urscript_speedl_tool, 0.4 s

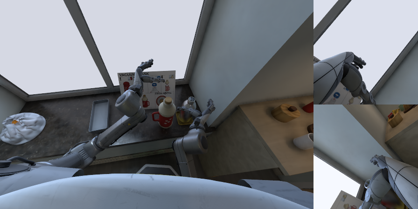R 197 474 357, -30 16 94, 95 10 29, 104, tips 6 -39 115, 25 142 112, 7 143 112, -12 143 109. L -1 350 463, 83 13 54, 50 25 -83, 104, tips 9 10 133, 24 -113 135, 6 -108 135, -11 -112 131. Base. Head 3 54. Camera 771, 0 81 59, 100 0 0

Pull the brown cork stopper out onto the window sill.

speedl(in_tool([0.000, 0.000, 0.000, 0.00, 0.00, 0.00]), a=5) # right
rq_move(0) # right
set_thumb([0.000, 0.000, 0.000]) # right
set_index([0.000, 0.000, 0.000]) # right
set_middle([0.000, 0.000, 0.000]) # right
set_ring([0.000, 0.000, 0.000]) # right
speedl(in_tool([0.000, 0.000, 0.000, 0.00, 0.00, 0.00]), a=5) # left
rq_move(74) # left
set_thumb([0.000, 0.000, 0.000]) # left
set_index([-0.013, 0.000, 0.000]) # left
set_middle([0.001, 0.120, -0.117]) # left
set_ring([0.002, 0.147, -0.145]) # left
set_base([0.000, 0.000, 0.000])
set_head([0.00, 0.00])
